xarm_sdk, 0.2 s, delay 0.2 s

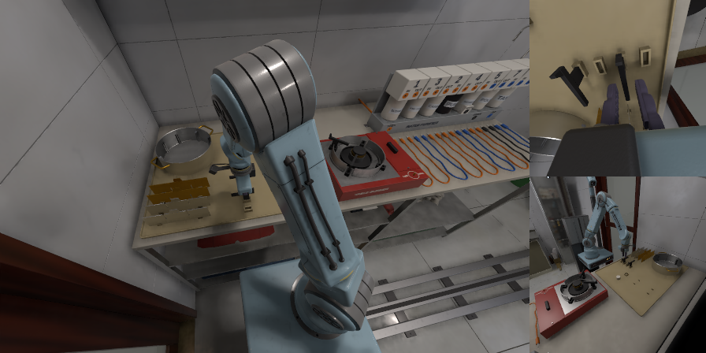R 437 156 91, 0 0 -100, -100 1 0, 23. Base. Head -12 51. Camera 15 169 647, 62 -13 -77, -21 -98 0
arm.set_servo_cartesian([437.0, 155.6, 91.0, -179.9, -0.1, -90.5])
arm.set_gripper_position(268)
base.move(0.0, 0.0, 0.0)
head.move(-11.9, 50.5)

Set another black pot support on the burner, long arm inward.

arm.set_servo_cartesian([433.7, 155.6, 63.4, -180.0, -0.1, -90.5])
base.move(0.0, -0.1, 0.0)
